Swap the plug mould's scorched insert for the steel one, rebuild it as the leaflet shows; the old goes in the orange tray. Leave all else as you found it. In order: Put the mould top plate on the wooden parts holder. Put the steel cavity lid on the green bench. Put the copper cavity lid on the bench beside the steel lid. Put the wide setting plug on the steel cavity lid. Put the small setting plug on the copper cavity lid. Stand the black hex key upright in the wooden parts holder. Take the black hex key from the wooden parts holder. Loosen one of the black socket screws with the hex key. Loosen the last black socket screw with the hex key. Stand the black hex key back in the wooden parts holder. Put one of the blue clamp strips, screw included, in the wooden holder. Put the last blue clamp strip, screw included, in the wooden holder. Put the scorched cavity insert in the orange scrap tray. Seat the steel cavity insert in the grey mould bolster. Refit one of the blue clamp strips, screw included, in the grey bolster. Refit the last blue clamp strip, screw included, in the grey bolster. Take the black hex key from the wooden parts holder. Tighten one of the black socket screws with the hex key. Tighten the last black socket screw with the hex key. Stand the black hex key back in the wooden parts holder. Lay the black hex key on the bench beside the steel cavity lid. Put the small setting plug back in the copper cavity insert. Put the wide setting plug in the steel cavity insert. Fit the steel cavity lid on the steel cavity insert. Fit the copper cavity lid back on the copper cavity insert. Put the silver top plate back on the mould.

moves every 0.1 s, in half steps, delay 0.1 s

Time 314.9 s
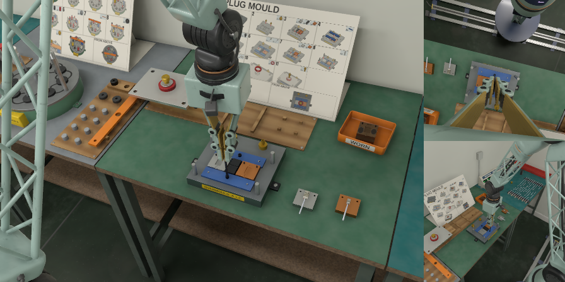C546 R488691429500600500404500527004e447508379

R496500499500414500500
R498500499500412500500
R498500499499412502500
R496498499500414500500
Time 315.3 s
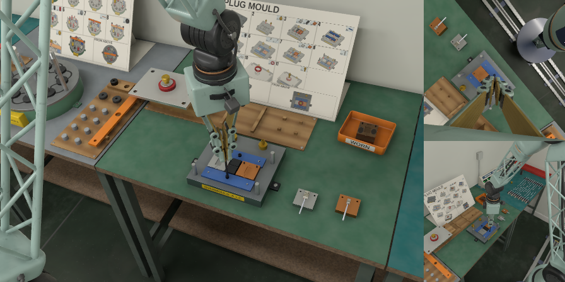C546 R487691429500600500406500466004e446508379

R497500497500414500500
R497500497500414500500
R499500498500414500500
R499500498500414500500
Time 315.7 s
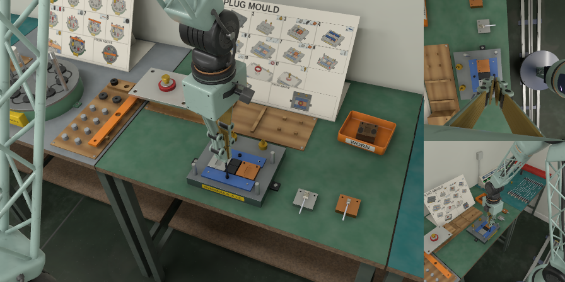C546 R486691429500600500444500417004e446508379

R499502496500416500500
R499504496500424500500
R499508498500452500500
R501512498
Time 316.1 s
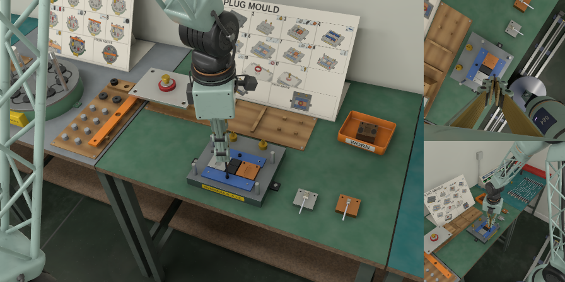C546 R486692428500600500499500400004e446507379

R500510500
hold
hold
R500502500500534500500
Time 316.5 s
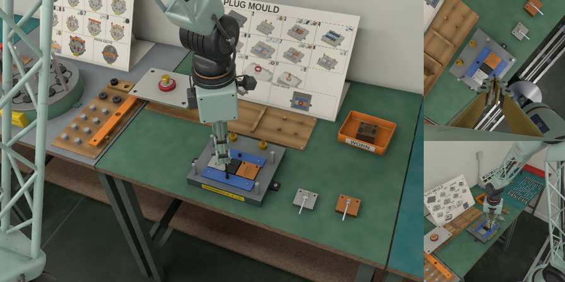C546 R486693428500600500507500400004e447508380

R501502502499568502500
R501502502499584502500
R501502502500586500500
R501502502501586498500
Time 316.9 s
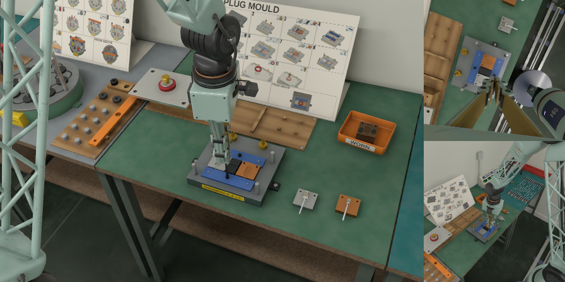C546 R486693429499600500470500405004e447508380

R501502502498584499500
R503502503498584501500
R504502501500584500500
R502502499502584501500
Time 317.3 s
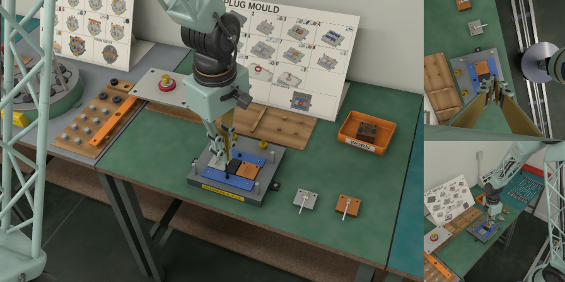C546 R487693429500600499421499439004e447509381

R504502501500586500500
R504502501498584501500
R504502501496584499500
R502502499500586500500
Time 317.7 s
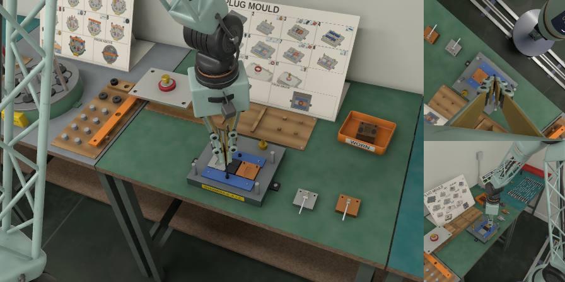C546 R487693429499600500400499496004e448509380

R502502499500588500500
R503502497500588500500
R502502499498586499500
R503502497498586499500
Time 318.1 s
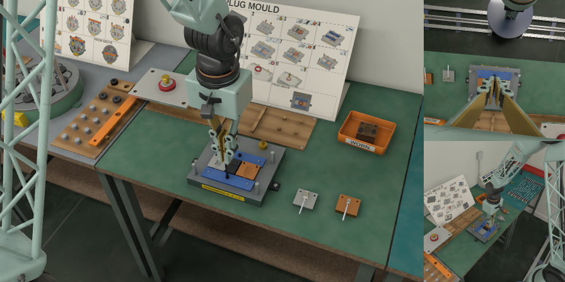C546 R488693429500600501417500555004e448509380

R503502497498586501500
R503502497499586502500
R501502496500586500500
R499502496498584499500
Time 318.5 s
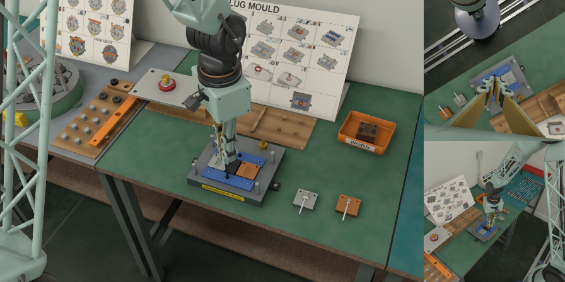C546 R489693429499600500464499593004e449509380

R499502496498584499500
R499502496498584501500
R499502496500584500500
R499502496498584499500
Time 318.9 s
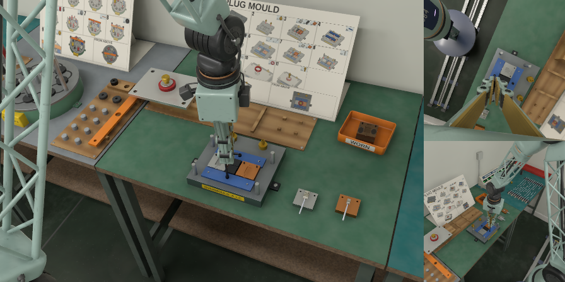C546 R488693428500600500524500597004e448508380

R499502496498584499500
R499502498498584501500
R497502497499584502500
R497502497500586500500
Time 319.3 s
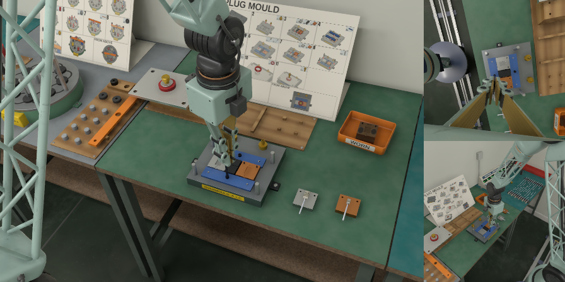C546 R488693427500600500575500566004e448508379

R497502497498584499500
R496502499498584501500
R496502499498584501500
R496502499500584500500
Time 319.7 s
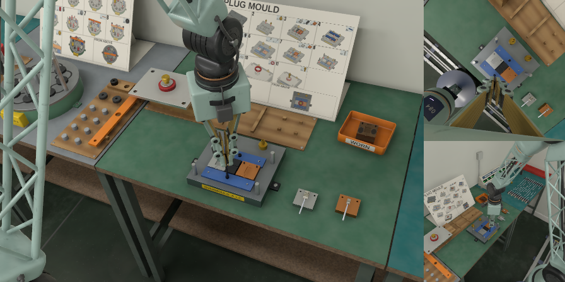C546 R487693427500600500599500511004e448508379

R496502501500584500500
R498500501498570501500
R499500502498538501500
hold
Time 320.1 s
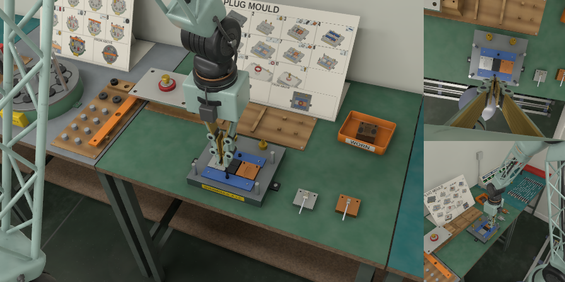C546 R487693427500600500589500455004e448508379

hold
hold
R500494500498492499500
R500488500500482500500
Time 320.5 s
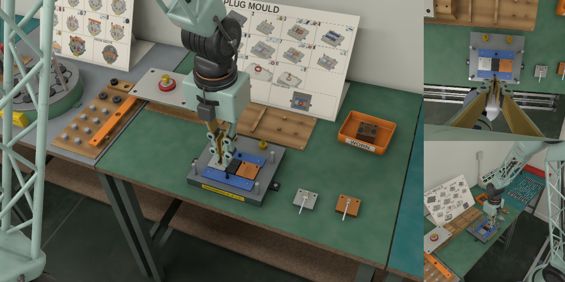C546 R487693427500600500587500451004e448508379

R501488498500456500500
R502494499502432501500
R504498499500418500500
R504500499500416500500
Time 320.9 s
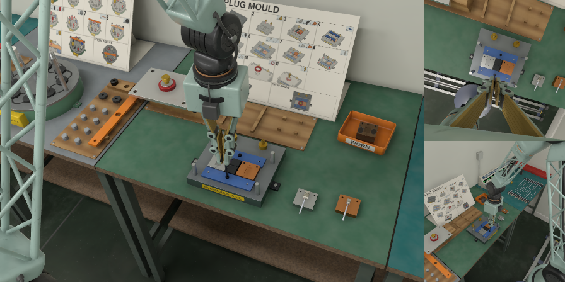C546 R487692427500600500598500478004e447507378

R504500501500418500500
R504500501500418500500
R504500501500416500500
R503500503500414500500
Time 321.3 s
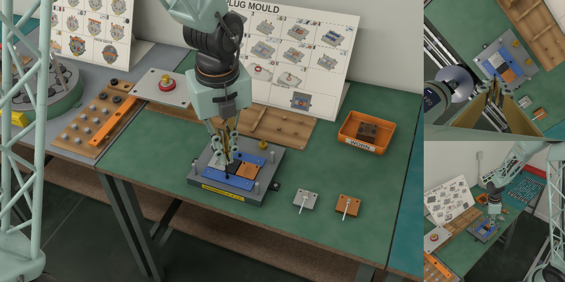C546 R488692427500600500593500537004e447508378

R503500503500414500500
R503500503500414500500
R503500503502412501500
R501500504502412501500
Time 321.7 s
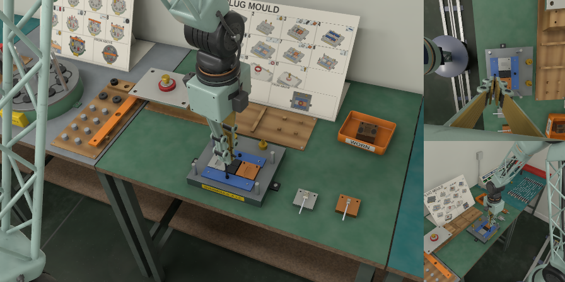C546 R488692427500600500555500584004e447508379

R501500504500414500500
R501500504500414500500
R499500504500414500500
R497500503500414500500
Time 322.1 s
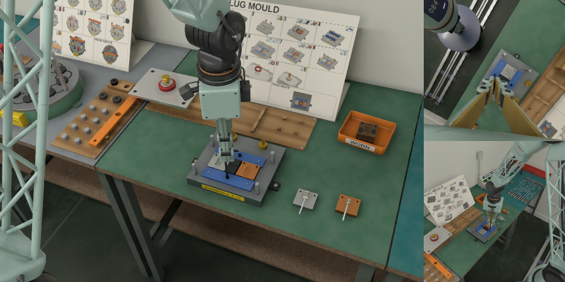C546 R489692428500600500495500600004e448508379

R497500503500414500500
R499500502500414500500
R499500502502414501500
R497500503502414501500
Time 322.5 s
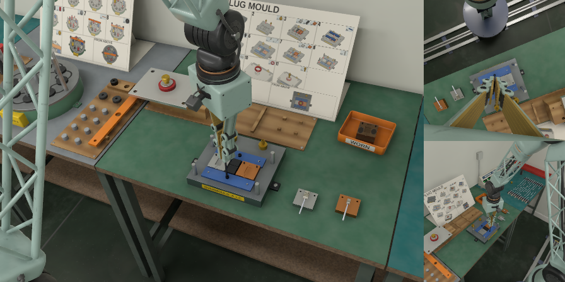C546 R488692429500600500438500578004e447508379

R496500501500414500500
R496500501500412500500
R498500501500412500500
R498498501500414500500
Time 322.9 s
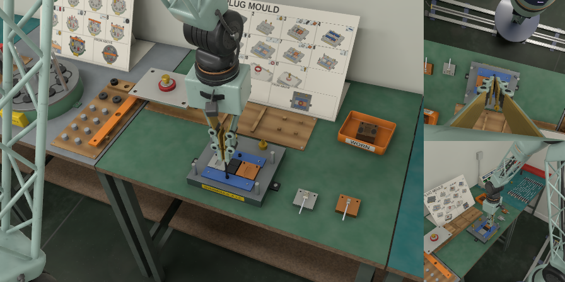C546 R487692429500600500404500527004e447508379

R496500499500414500500
R496500499500414500500
R496500499500414500500
R496498499500414500500
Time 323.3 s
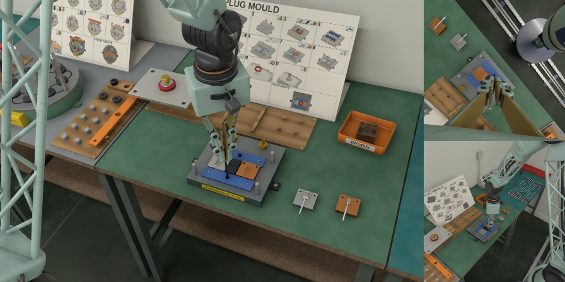C546 R487692429500600500406500466004e447508379

R499500498502414501500
R499500498502414501500
R499500498500414500500
R499500498500414500500
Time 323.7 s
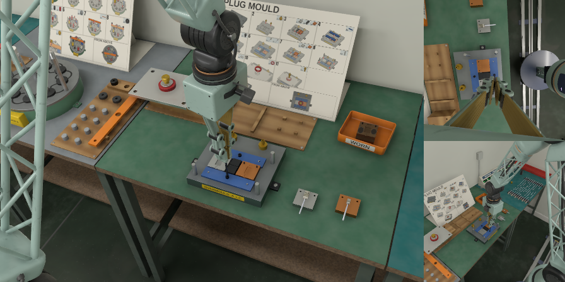C546 R486692429500600500444500417004e446508379

R499502496500416500500
R499504496500424500500
R499508498500452500500
R501512498
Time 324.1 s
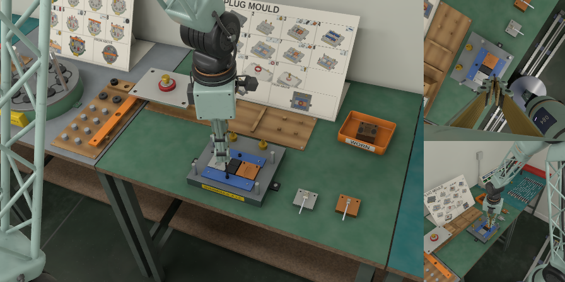C546 R486692428500600500499500400004e446508379

hold
R500504500
hold
hold
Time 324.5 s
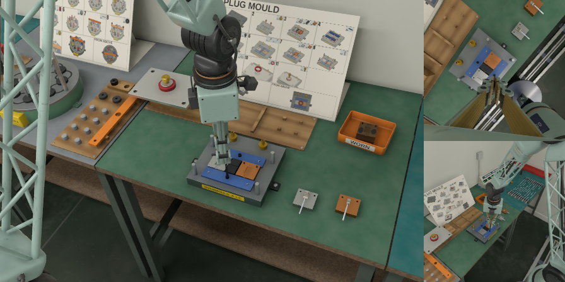C546 R486693428499600500507500400004e447508380

R500502500500534500500
R499502502500568500500
R501502502500584500500
R501502502500584500500
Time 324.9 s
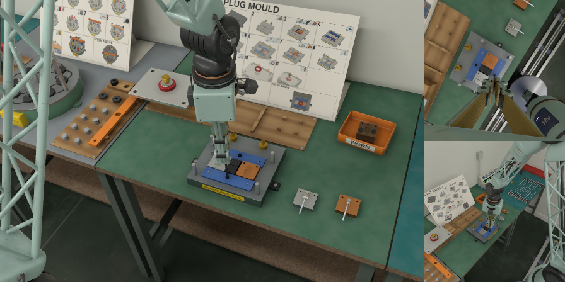C546 R486693428500600500484500401004e447508380

R501502502500586500500
R501502502500586500500
R503502503498584499500
R504502501499584502500
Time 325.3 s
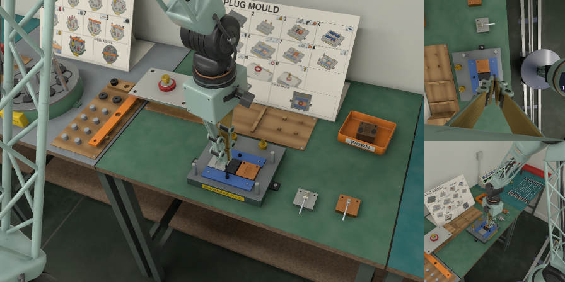C546 R486693429500600500430500428004e447508380

R504502501500584500500
R502502499500584500500
R502502501498586499500
R504502499498586499500
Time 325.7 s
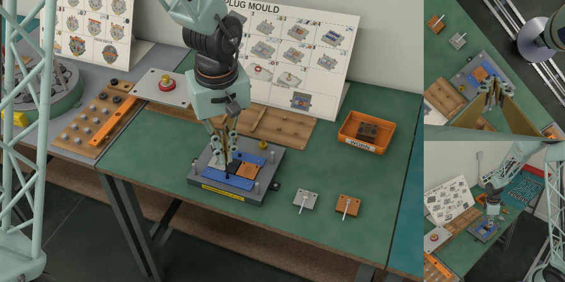C546 R487693429500600501402500480004e448509380

R504502499498586499500
R504502499500586500500
R503502497499588502500
R503502497500588500500
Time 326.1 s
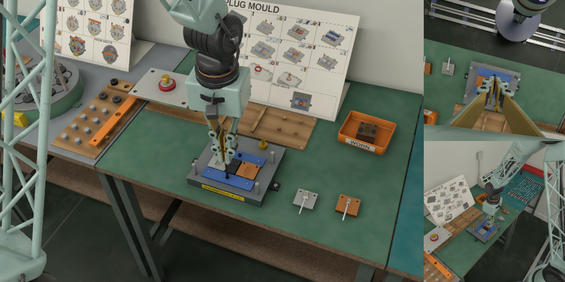C546 R488693429500600500409500541004e448509380

R503502497498588499500
R501502496498586499500
R501502496498584501500
R501502496500584500500
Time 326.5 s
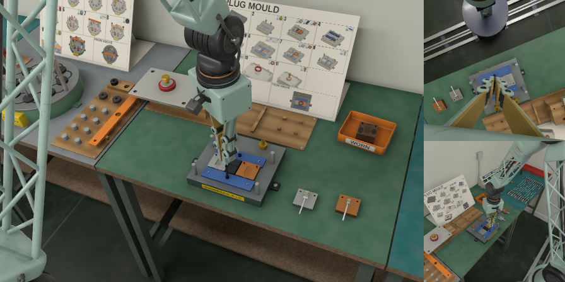C546 R488694429500600500451500587004e448509380

R501502496498584501500
R501502496498584501500
R499502496498584501500
R497502495500584500500
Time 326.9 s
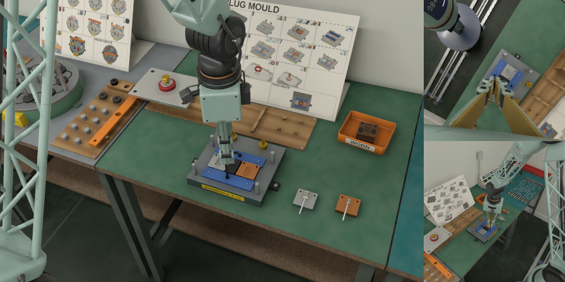C546 R489694428500600500509500600004e449509380

R497502495498586499500
R499502498498586501500
R499502498498584501500
R497502497500584500500
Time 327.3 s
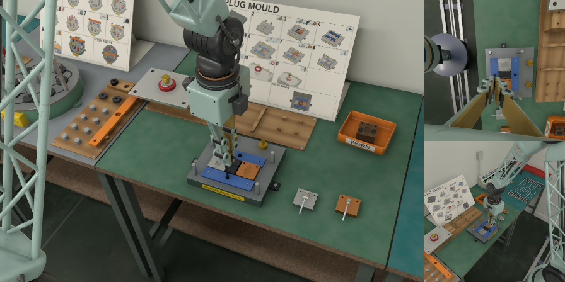C546 R488694428500600500565500576004e448508380

R497502497500584500500
R497502497500584500500
R496502499498584501500
R496502499498586499500
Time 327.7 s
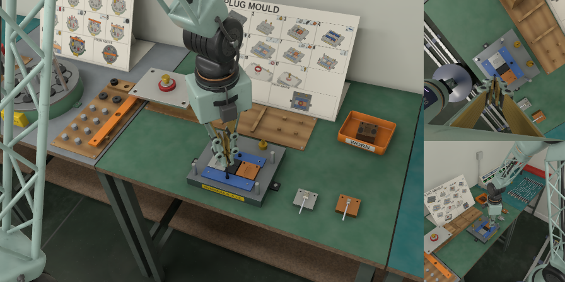C546 R488694427500600501596500526004e448508379

R496502501498584501500
R496502501499584502500
R498502499499570502500
R498502499500538500500
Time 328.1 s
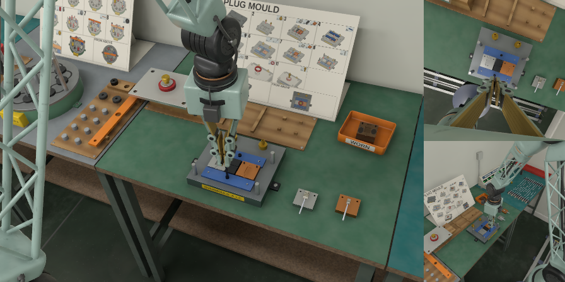C546 R487694427500600500594500466004e448508379

hold
hold
hold
R500494500499492502500
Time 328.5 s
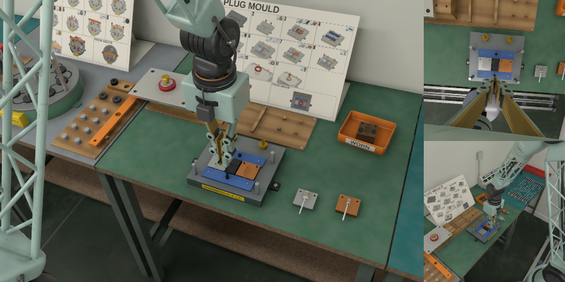C546 R487694427501600500587500451004e447508379

R500488500499482502500
R502488499500456500500
R504494499500432500500
R504498499500418500500
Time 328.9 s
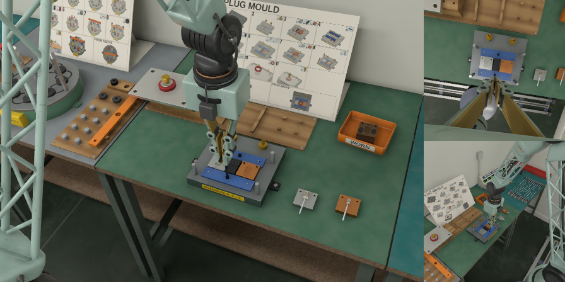C546 R487692427500600500593500464004e447507378

R504500501500416500500
R502500501500416500500
R504500501500418500500
R504500501500416500500
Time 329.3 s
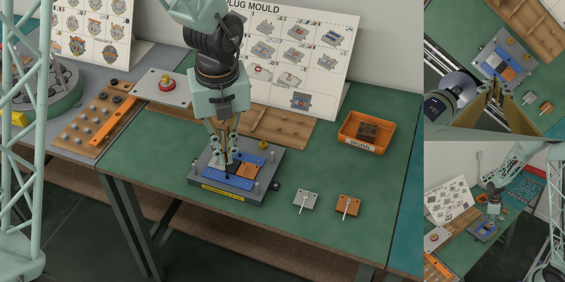C546 R487692427500600500597500522004e447508378

R504500501500414500500
R503500503500412500500
R503498503501412498500
R503500505500414500500
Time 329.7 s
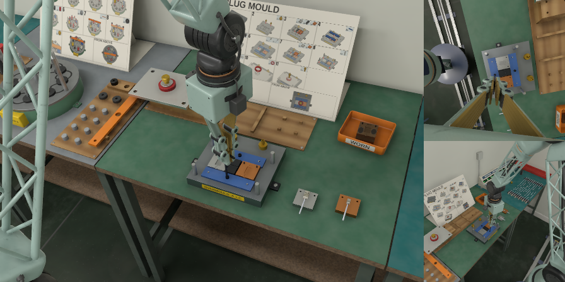C546 R488692427500600500567500575004e448508378

R501500504500414500500
R501500504500414500500
R499500502500414500500
R499500504502414501500
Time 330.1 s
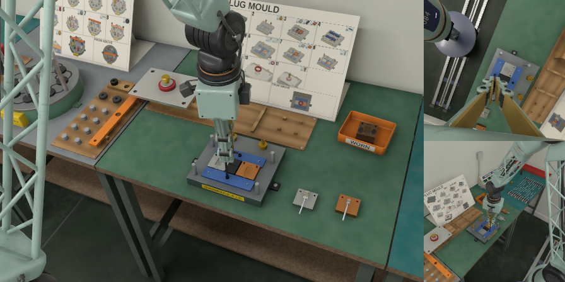C546 R488692428500600500511500599004e448508379

R499500504502414501500
R499500504500414500500
R499500504500414500500
R497500503500412500500
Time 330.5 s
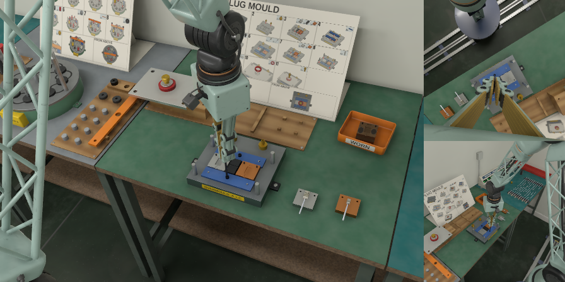C546 R488692429500600500451500587004e447508379

R498500501500412500500
R498500501500414500500
R498500501500414500500
R496500501500414500500
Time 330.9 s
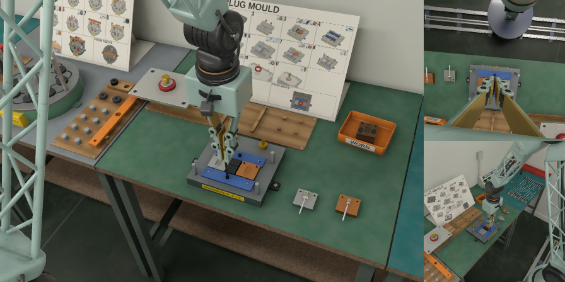C546 R488692429500600500409500541004e447508380

R496500501500414500500
R496500499500414500500
R496500499500414500500
R496500499502414501500
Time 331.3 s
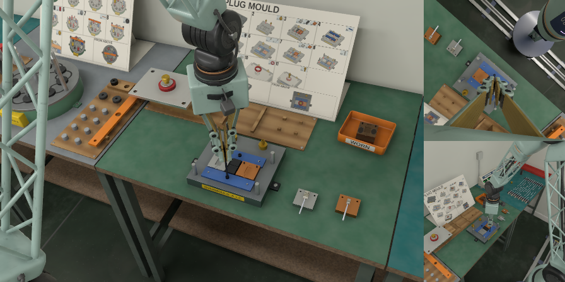C546 R487692429500600500402500481004e447508380

R496500499500414500500
R499498498500414500500
R499500498500414500500
R499500496500414500500
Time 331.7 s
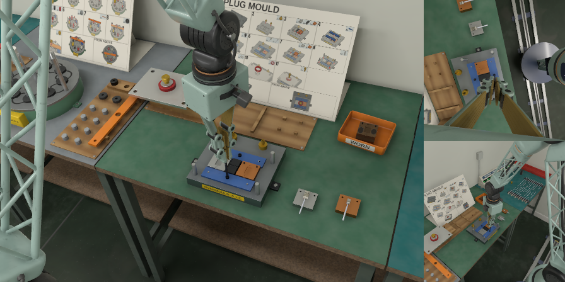C546 R486692429500600500431500427004e446508379

R499502496500414500500
R499502496500416500500
R499504498500424500500
R499508498500452500500
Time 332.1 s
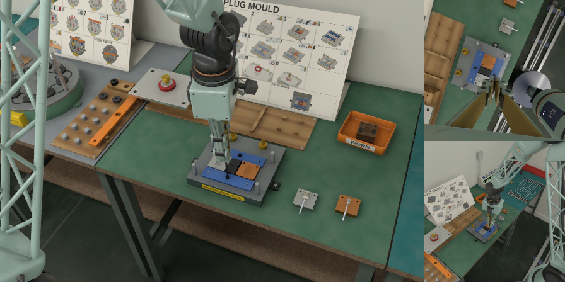C546 R486692428500600500486500401004e446508379

R498510499
R500508500
hold
hold
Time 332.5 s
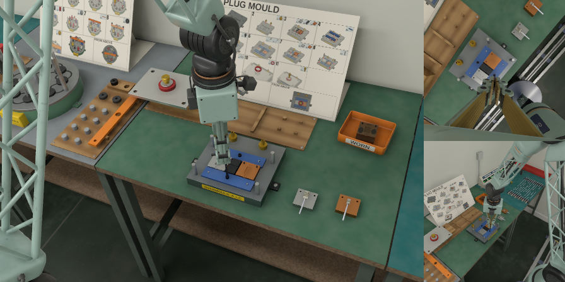C546 R486694428500600500507500400004e447508380

R500502500500532500500
R499502502500566500500
R501502502500584500500
R501502502500586500500
